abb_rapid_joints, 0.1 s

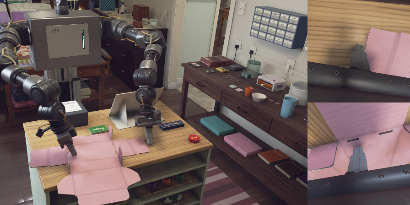R joints 84 16 -94 52 -68 12 48, 672 -171 26, 6 34 -94, -98 19 0, 0. L joints 92 16 -120 68 -49 -3 -44, 706 162 19, 36 -3 -93, -17 -99 -3, 0. Torso joints 748. Base. Camera 1722 -447 771, -77 47 -43, 49 87 7
T_ROB_R: MoveAbsJ [84.2,16.2,-94.1,52.1,-68.1,11.5,48.0], vmax, fine, tool0;
T_ROB_R: g_MoveTo 0.0;
T_ROB_L: MoveAbsJ [92.4,16.1,-119.6,67.7,-49.1,-2.8,-44.4], vmax, fine, tool0;
T_ROB_L: g_MoveTo 0.0;
Set_torso [747.5];
Set_base [0.0,0.0,0.0];

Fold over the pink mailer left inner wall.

T_ROB_R: MoveAbsJ [83.3,15.9,-94.6,51.0,-67.2,11.9,47.2], vmax, fine, tool0;
T_ROB_R: g_MoveTo 0.5;
T_ROB_L: MoveAbsJ [91.6,15.5,-119.7,66.8,-48.5,-3.0,-44.7], vmax, fine, tool0;
Set_base [-0.2,0.0,0.0];
